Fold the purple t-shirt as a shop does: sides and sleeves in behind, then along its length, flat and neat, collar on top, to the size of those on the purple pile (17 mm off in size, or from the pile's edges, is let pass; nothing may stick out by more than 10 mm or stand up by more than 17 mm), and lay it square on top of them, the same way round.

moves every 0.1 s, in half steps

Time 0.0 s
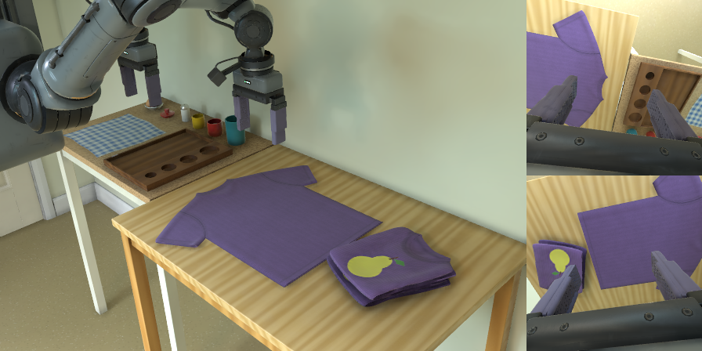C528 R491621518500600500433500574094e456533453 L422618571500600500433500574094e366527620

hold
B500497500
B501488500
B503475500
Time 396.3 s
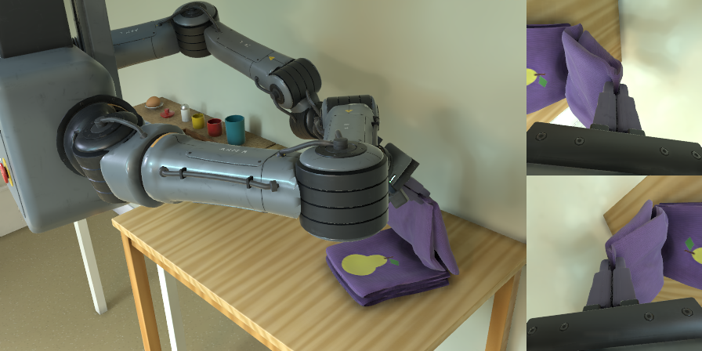C528 R565642486569565533438576479006e515580389 L557643511575565513562424520006e460575558

R480504491499500504500 L480504491
R480504491 L481504493500500502500
R483504495498500502500 L483504495500500502500
R489504496 L489502496
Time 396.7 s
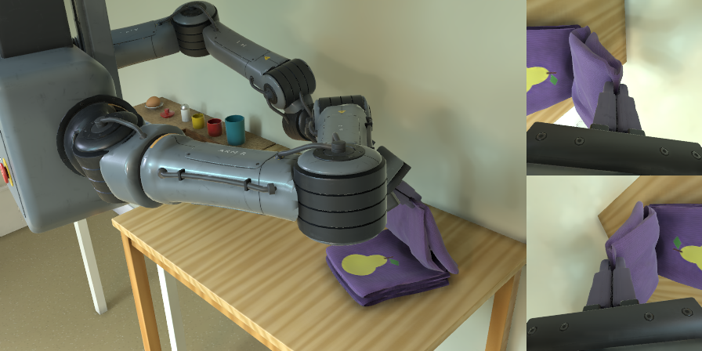C528 R561643484567567533437574479006e515580388 L552644510574566513563425521006e459575558

hold
hold
hold
hold
R496500501 L496500499500500502500
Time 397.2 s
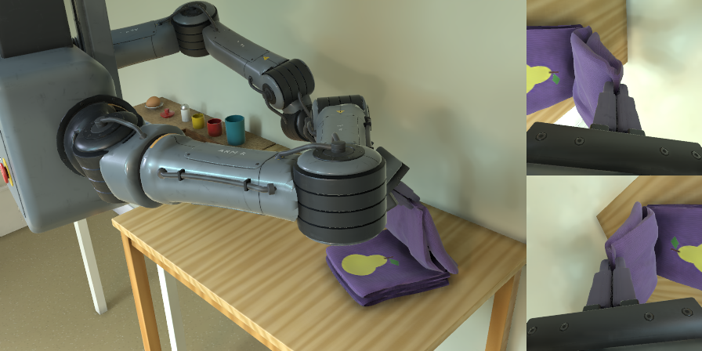C528 R560643484567567533436574479006e514580388 L552644509574567513564426521006e459575558

R492500499 L492502499
R489502498500500502500e498494498 L489502498498500502500
R489504496e497496496 L489504498
R489504496e497498496 L489506496
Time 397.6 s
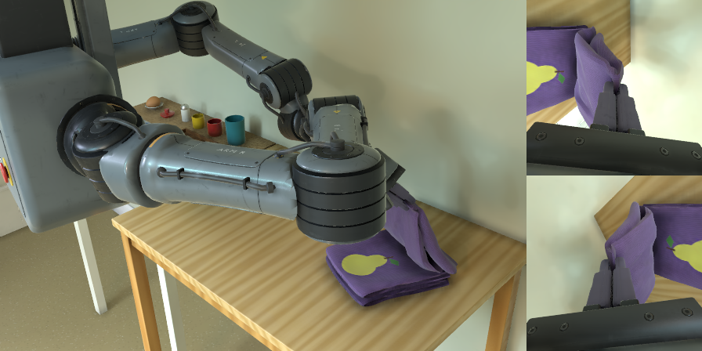C528 R558643484566567533436574479006e514579387 L550645509573568512565427521006e459575559

R487508496500500502500 L489508496500500502500
R487510496 L487510496
R487512494 L487512496
R485516494 L485516496
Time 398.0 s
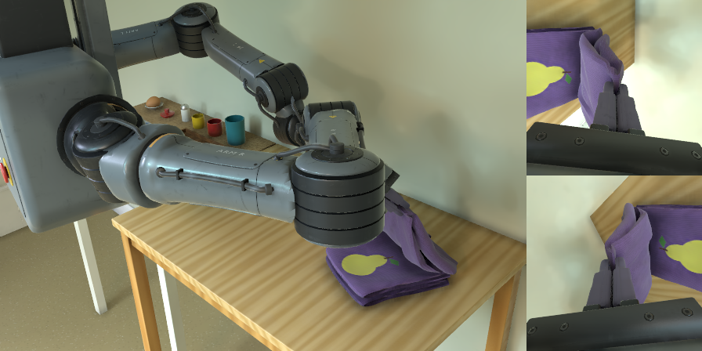C528 R555646483566568533435573479006e514580386 L547647508572568512565427521006e459576559

R485520494498500502500 L485518496498500502500
R485522496 L487520496
R485524496500502500500 L487522496
R485526494500502500500 L485524494500502502500
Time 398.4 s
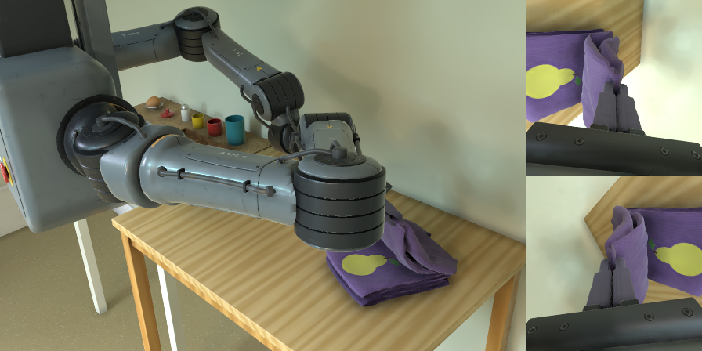C528 R551651482565569532434572479006e514581386 L544652507571569512566428521006e460579560

R485526494 L485526494e502506498
R487526496500500502500 L487526496
R487528496498500502500 L487526496
R485528496498500502500 L487526496498500502500
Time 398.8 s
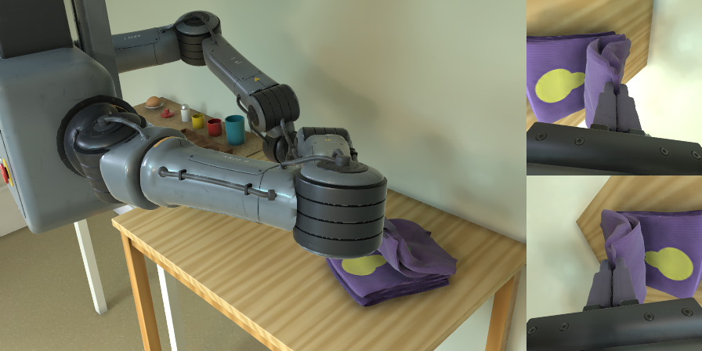C528 R548657481564570531433571479006e514584386 L541658506571570511567429521006e460581560

R487528496 L487526496
R487528496 L487526496
R487526496500500502500 L487526496
R487526496 L489524496
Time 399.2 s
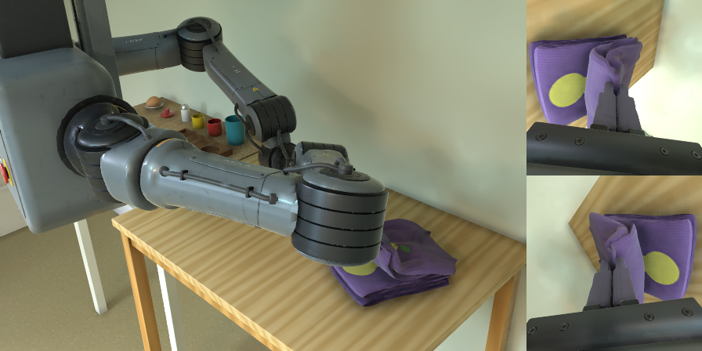C528 R546663480564570531432571479006e514586386 L538664505570570511567429521006e460584560

R489524496e500502498 L489524496
R491522495e498502498 L489524498
R491520497 L491522497
R491522497 L491520497
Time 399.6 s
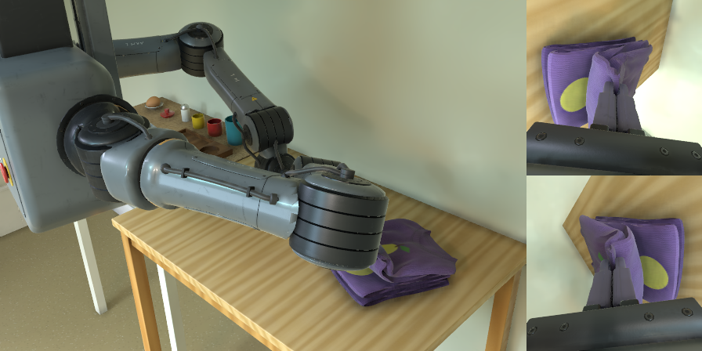C528 R543668479564570531432570479006e514588386 L536669504570570511567429521006e460587559

R491520497 L491518497
R493518497 L491516497
R494516499 L493516497
R496514499 L493516497
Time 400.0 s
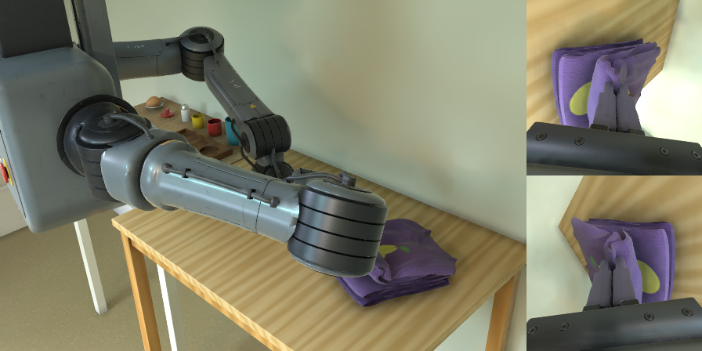C528 R542672479564570531432571479006e513589385 L534672504570570511567429521006e460589559

R496512499 L496512499e501498494
R498508498 L498506498e501498496
hold
hold
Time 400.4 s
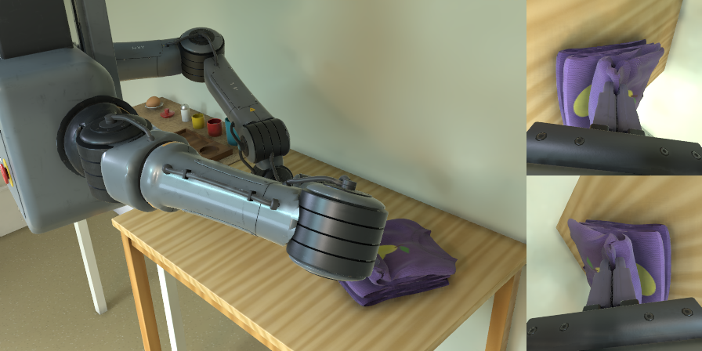C528 R542673478564570531432571479006e513591385 L534673503570570511567429521006e460590559

hold
R498502500500496500500 L498502500500498500500
R498504500500494498500 L494504501500494500500
R496506501500494498500 L492506499500492500500
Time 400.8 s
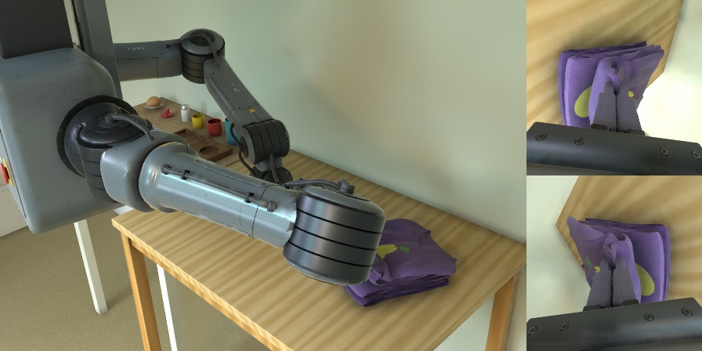C528 R541674478563570533433571477006e512591384 L533674503570570513567429523006e460590558

R494506503500494500500 L490506500500494500500
R494506503500492500500 L490506500500494500500
R494506501500492500500 L490506500500494500500
R494508499500494500500 L487508498500494500500
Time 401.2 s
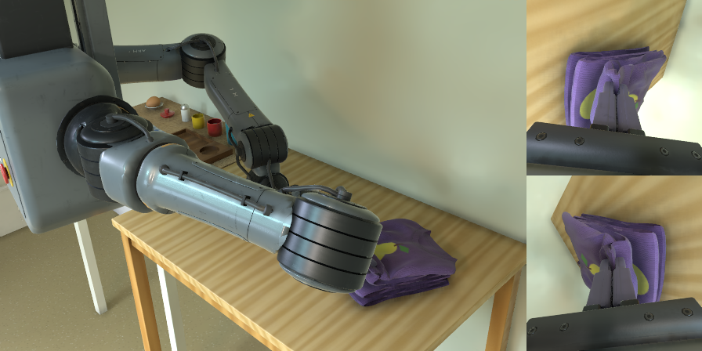C528 R540675479562570536435571474006e511592382 L531675503569570516566429526006e461592557

R492508501500494500500e490510491 L487508498500494500500
R492506501500494500500e490510490 L487508498500494502500
R494506499500496500500 L489506498500494500500
R494506499500496500500 L492504499
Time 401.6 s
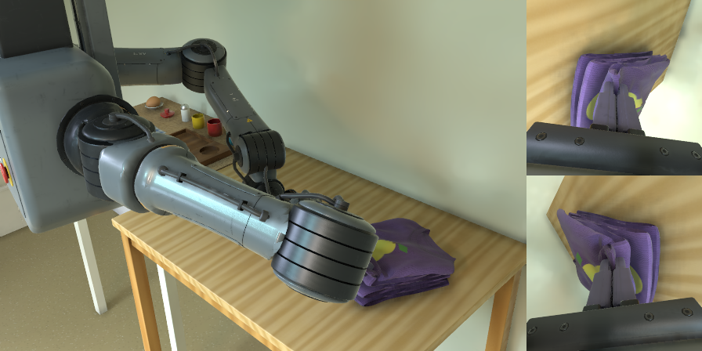C528 R539677479560570538436571471006e509593380 L528677503569570519564429529006e461594555

R492506499 L490506500500498500500
R492504499500498500500 L490506500500498502500
R494504499500498500500 L493504497
L498502498500498500500
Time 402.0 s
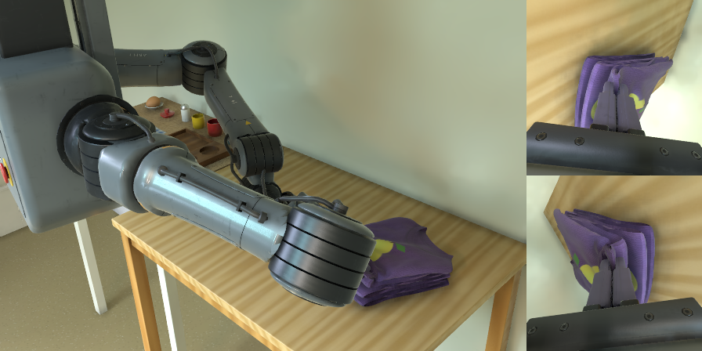C528 R537678479560570539436571470006e509594379 L526678502568571519565430530006e461595554

hold
R500500500
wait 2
R498502500 L496500499
R496502499
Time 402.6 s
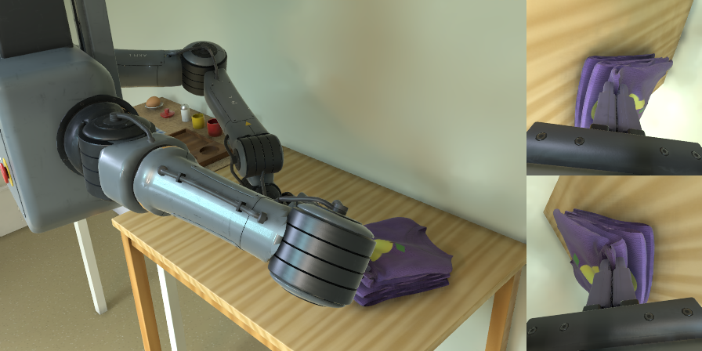C528 R537678479560570539436571470006e508594379 L526678502568571520564429530006e461596554

R496502499 L494502499502500500500
R496502499 L494502499
R494502499 L493502497
R494502499 L493502497
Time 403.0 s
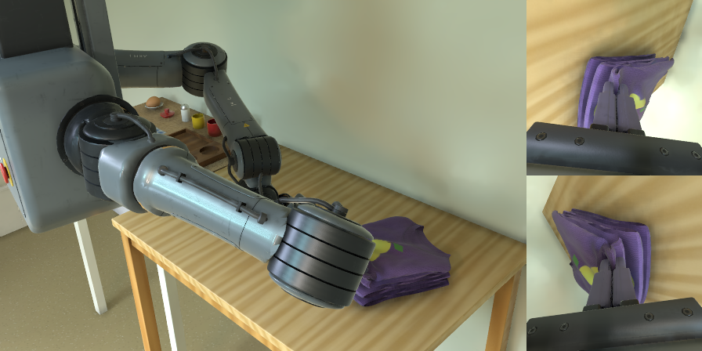C528 R536678478560570539436571470006e508594379 L525678502568570520564429529006e461596553

R495504497 L493502497
R495504495 L496502499
R493502495498502500500 L498502498500502500500
R493502495498506500500 L498504498500504500500
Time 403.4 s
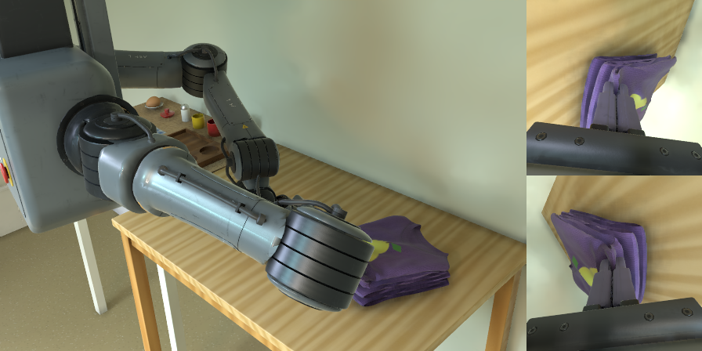C528 R535679478560570539436571471006e508594378 L524679501568570520564429529006e461596553

R495502497500506502500 L498502498498506500500
R493504497500506502500 L500502498498508500500
R493502497500506500500 L500502498500508500500
R495502497500506500500
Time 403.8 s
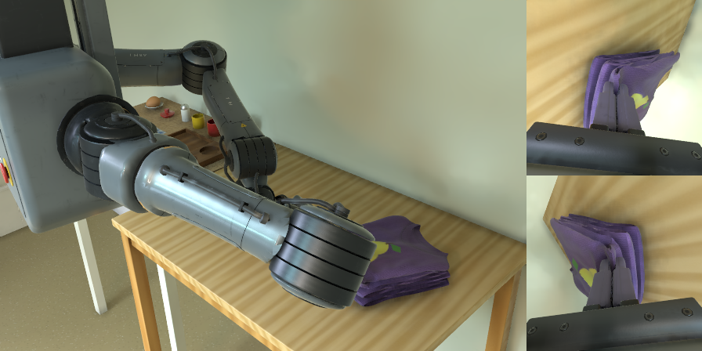C528 R534679477561570536434571474006e509595380 L524679501569570516566429526006e461596555

L500500500500502500500
R498500498
hold
hold
hold
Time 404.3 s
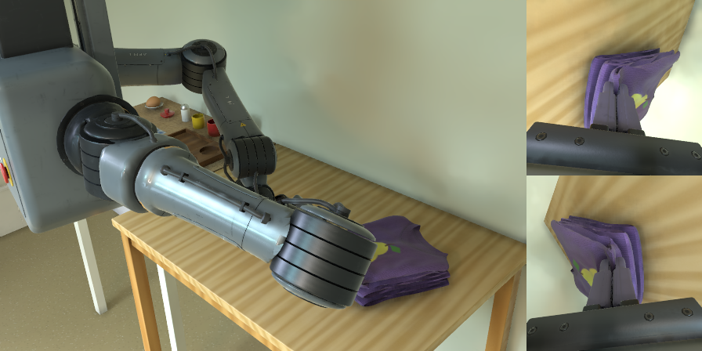C528 R533679477562570535434571475006e509595380 L524679501570570516566429525006e461595556

R500502498 L500502498
R501504496500502500509 L501504496498502502510
L501504496
R499504496498500500517 L502502498500500500518
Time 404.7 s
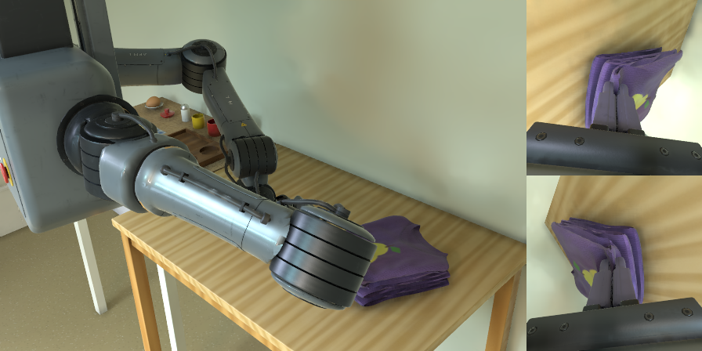C528 R534679476562570534434571476006e509595380 L524679501569571515567430525006e461595556

hold
R500502498500500500500 L500502498
hold
R500500500500500500508 L500500500500500500508
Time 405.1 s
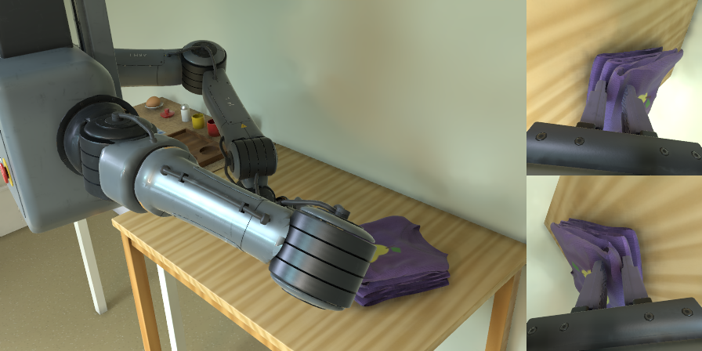C528 R534680476562570534434571475030e509595380 L524680500569571515567430525031e461596555

hold
hold
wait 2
R496500499 L496500499
R491500497 L491500497
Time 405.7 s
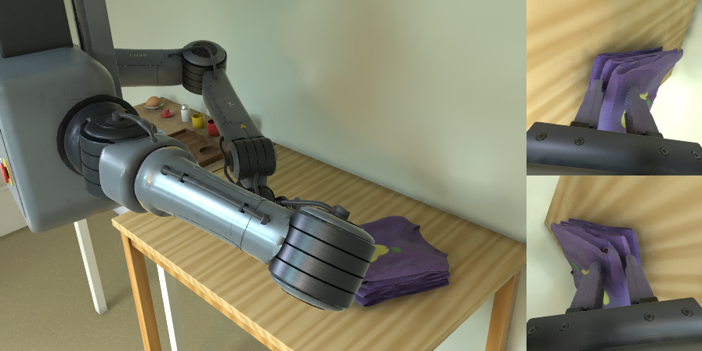C528 R533680476562570534434571475031e509595379 L524680500569571515566430525032e461596555

R487500496 L487500496
R485500494498500502500 L485500496498502502500e500492502
R485500493499500504500 L485498494499500504500e502494498
R485498494499500504500 L485498494499500504500
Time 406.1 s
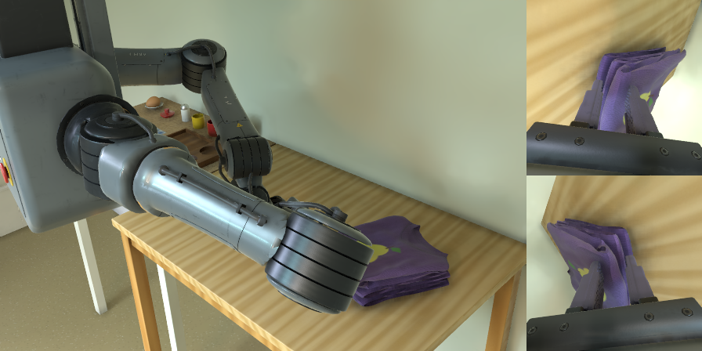C528 R530680474561572534432569475031e508595378 L521679499568572514568431525032e461595555

R481498493499500506500 L480498491497500507500
R479496495497500509500 L479496494497500509500
R479490495496500511500 L481490493496500511500
R481482493494500513500 L483482493496500513500
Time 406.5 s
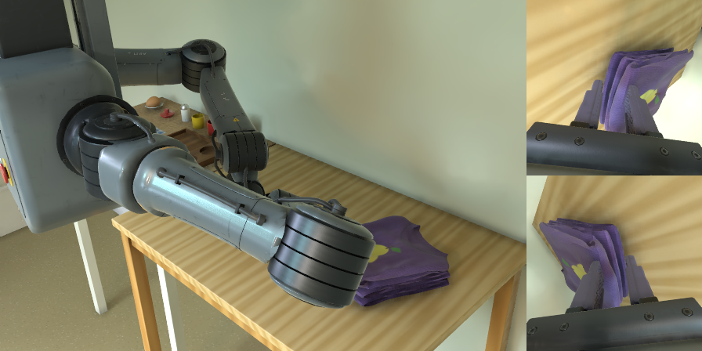C528 R525678473556577532428564473031e508594379 L516678498563577512573437527032e461595556

R487478494494500515500 L487478494496500515500
R493476495494500513500 L491476495494500515500
R499476496494502513500 L496474499494500513500
R500474498494502513500 L498474500496500513500e503468506
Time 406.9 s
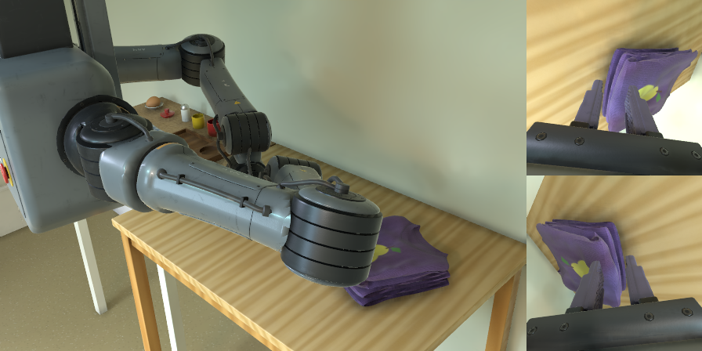C528 R523672472547583529422555471031e511590382 L514672497554584509579446529032e460592558

R500474500494500513500 L500474500496500511500e500458500
R502476500496500511500 L500474500496500511500e500464502
R500480500495500509500 L500478500497500509500e498470500
R498482500497500507500 L500482500497500507500e500478500
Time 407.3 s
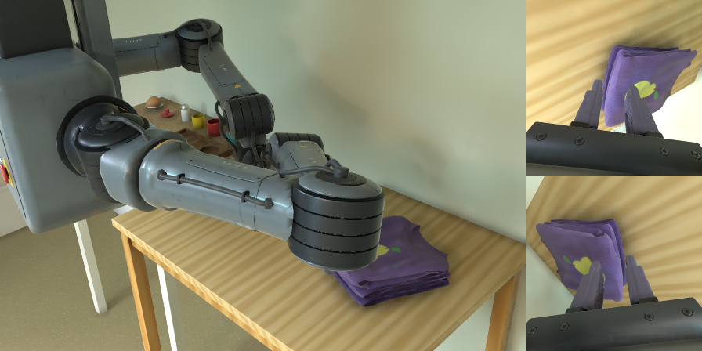C528 R523667472541587527418548469031e513586385 L514667497548587507582452530032e460584558

R500490500 Le500486500
hold
hold
L500500500
R502498500
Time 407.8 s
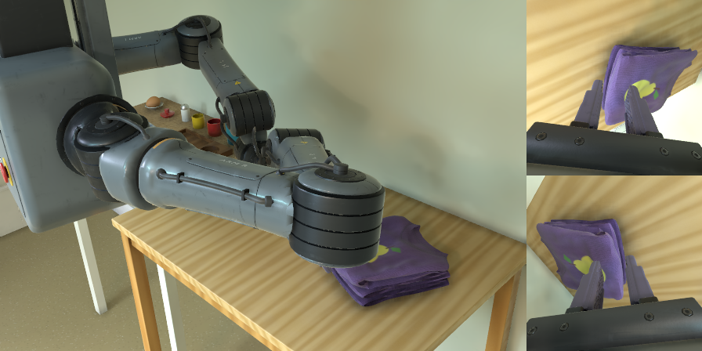C528 R523667472540588526417547469031e513585385 L514666497547588506583453530032e460583559

R508496497498500502500 L495496505500500502500
R513494492497500505500 L490494512500502502500
R519494491497500507500 L487494516
R523494490497502507497 L485494517500502502500e493480517
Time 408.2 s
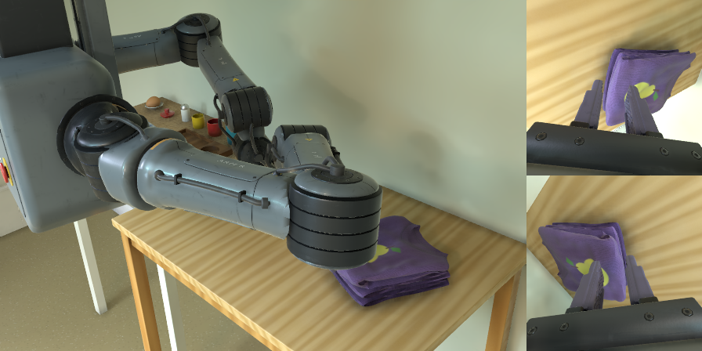C528 R526666471538589525416544469031e512585383 L512665499547588506584454530032e459582561

R527494489497502507500 L483492519501504504500
R529494489495500509500 L481492521501504504500
R531494489495500509500 L480492524498504502500e488476526
R535494490495502509500 L480492526498504502500e486462525
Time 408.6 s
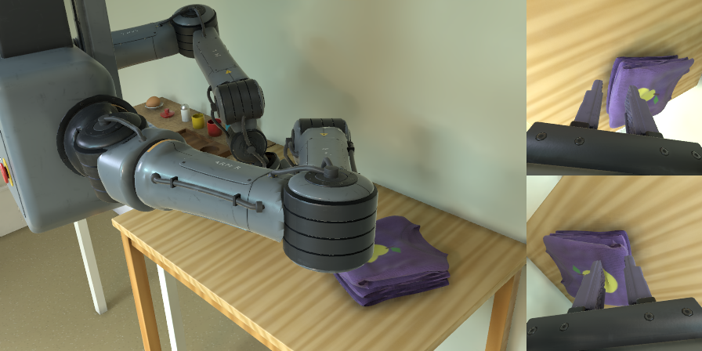C528 R532664468532592522413538468028e511584382 L508664503545589504585456527032e457577566

R539496491495502509500 L478492528501504504500e484470527
R541498491495500509500 L476492528501506504500e483486533
R541498491496500511500 L474492529499506504500e482494538
R543500493494502511497 L475492531499504504500e480490538
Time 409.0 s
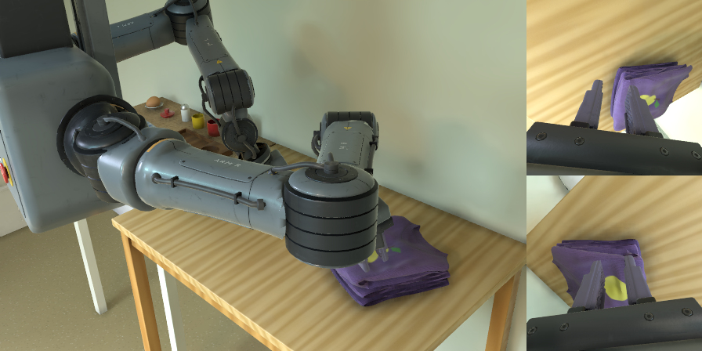C528 R541664466525595519410530467028e512583383 L503662510543590502587458524032e454573573

R548502494494502511500 L475494533501504504500
R554504495494500511500 L475496533501506504500
R558506496494500511500 L475496535501506506500
R561508500493500509500 L478494536501506506500
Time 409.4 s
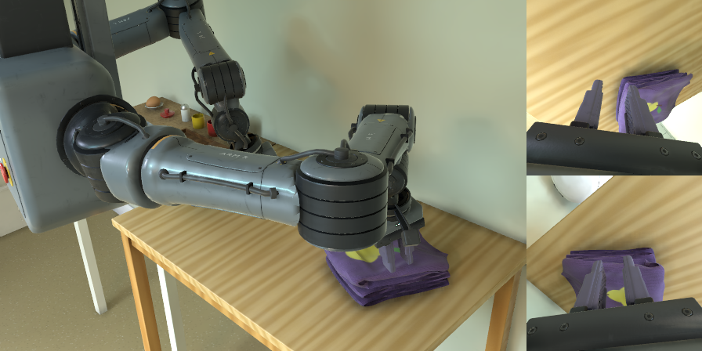C528 R553664465516598514408520467025e516582389 L497661517540592501590461520032e449571581

R561510502493500509500 L480494538501506504500
R558512504494500511497 L480496538501506504500
R552512505493502509500 L480496538501506506500
R543512505493502509500 L482496538501506506500
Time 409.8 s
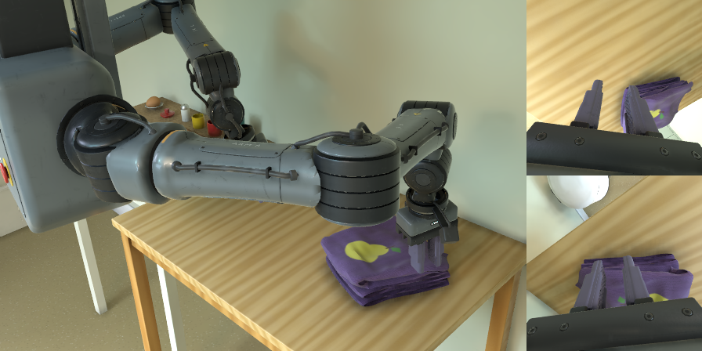C528 R565667466509599509407511466022e521582400 L493659525537593500592464516032e443570590

R536514506495500509500 L484496537501506504500
R528516507495500507500e516494544 L486498535501506504500
R521516506495500505500e511486539 L487498533501504504500
R521516506497500505500e510492537 L489500532501504504500e472494525
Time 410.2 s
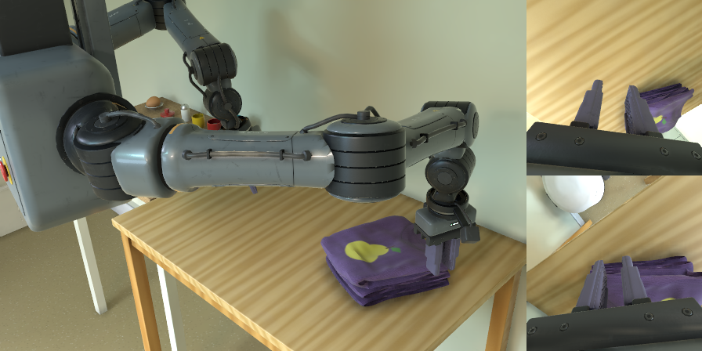C528 R572670467503600506406504466022e525580410 L490659533534594499593466512032e437570597

R517516503497500505500e508500533 L489500530499504504500
R513516506e507502529 L493496528500504502500
R509516505496500503500e506506525 L492500524501504504500
R506514501e505510517 L493498519
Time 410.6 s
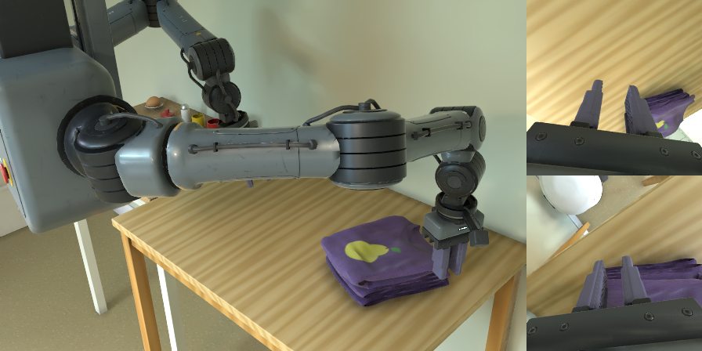C528 R575674468500600503406501466022e526581416 L488658539531595498595469509032e431569601

R504508501e502504510 L496500513
Re500502502
R500498500500500500500
hold
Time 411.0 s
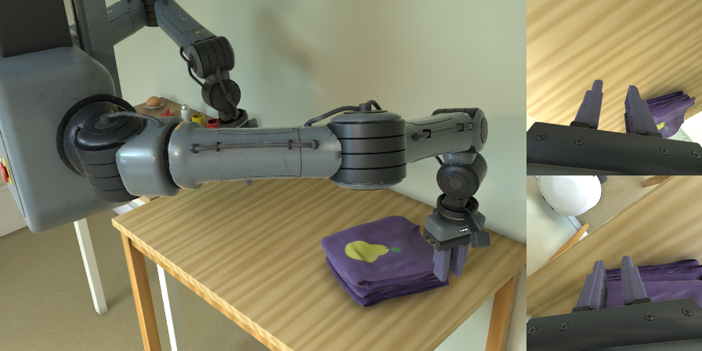C528 R575675468499600503406500466022e526582417 L487658541531595498595469509032e430569602

hold
hold
L506504499496500501504
L512508498492498499509
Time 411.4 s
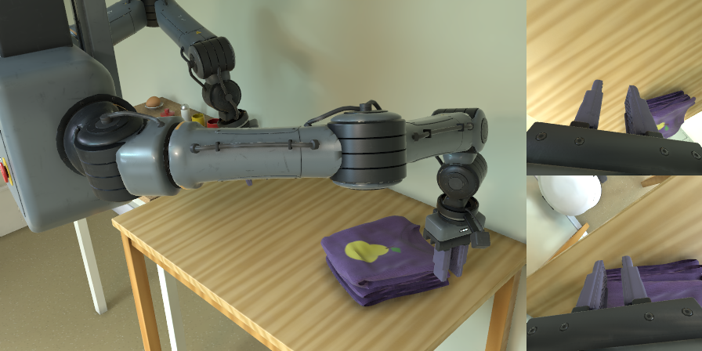C528 R575675468499600503406500466022e527582417 L488659541531595497595470509032e430569602

L515512495488496500500
L519514493484496501515
L523516492482496501500
L525516492482494499515
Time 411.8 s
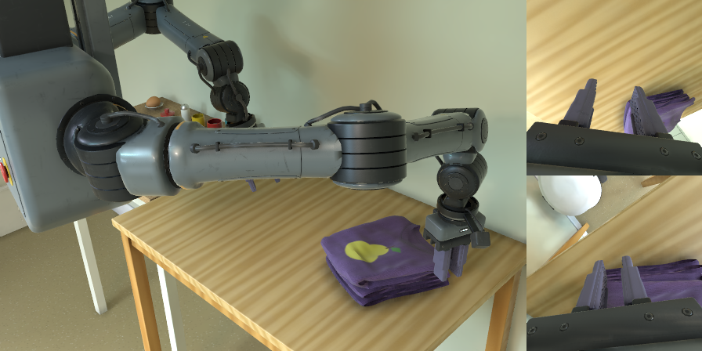C528 R575675468499600503406500466022e527582417 L492662539531594487595471515047e428575605

L529518491480494499500
L531520491478494500508
L531520491478492500500
L533522490476492500509
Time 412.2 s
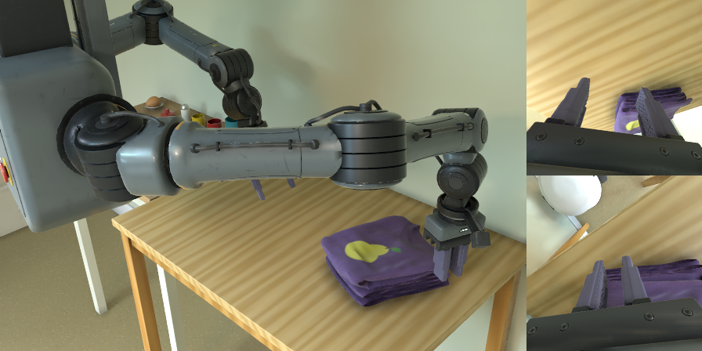C528 R575675468499600503406500466022e527582417 L499666537531591474594475524063e427582607

L535522490474492500500
L535522490474492500509
L534522488474492500500
L534522488474492500509
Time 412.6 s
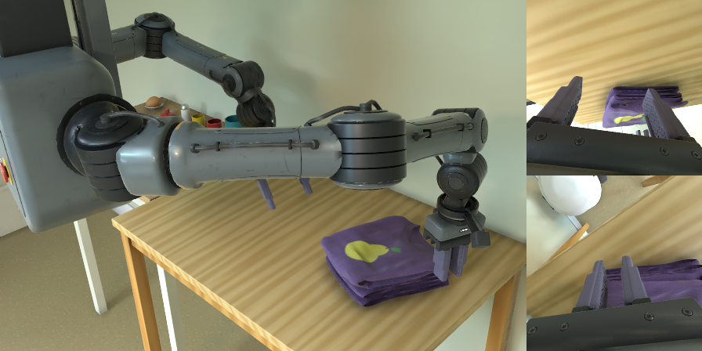C528 R575675468499600503406500466022e527582417 L506671535533585458592481534081e426591607

L535522490474492500500
L535522490476494500504
L533520490477494498500
L531518493478492500500
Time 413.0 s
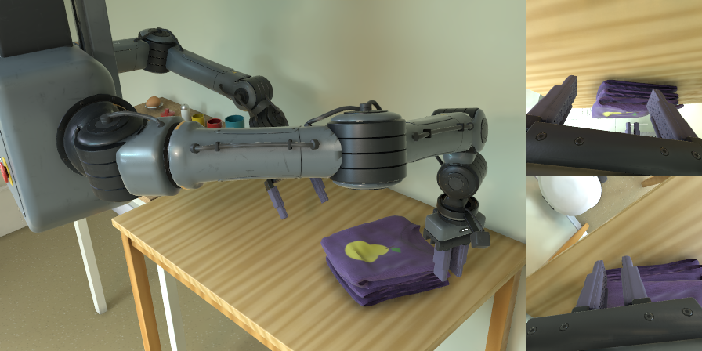C528 R575675468499600503406500466022e527582417 L514676533535576445590489542094e427600606

L527516493478492500500
L527514491480494499500
L525514492484496501500
L521512494486496500500
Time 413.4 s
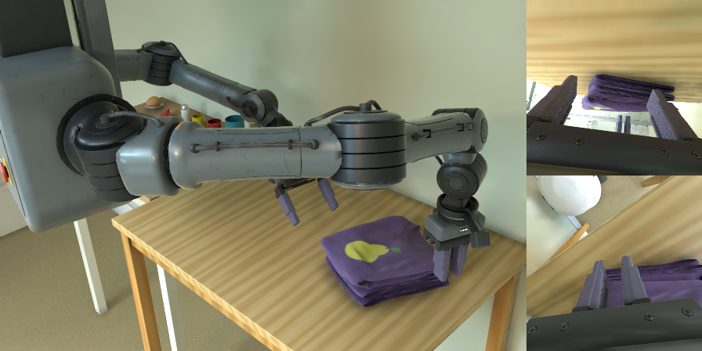C528 R575675468499600503406500466022e527582417 L520679531537567436588496547094e428608604

L518510497486496500500
L514510498490496500500
hold
hold
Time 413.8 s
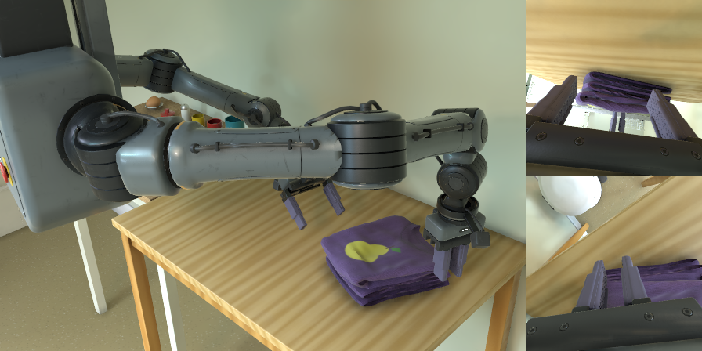C528 R575675468499600503406500466022e527582417 L523681530539562432587500549094e428611602

hold
hold
R500504502 L500500500498500500500
R502508502
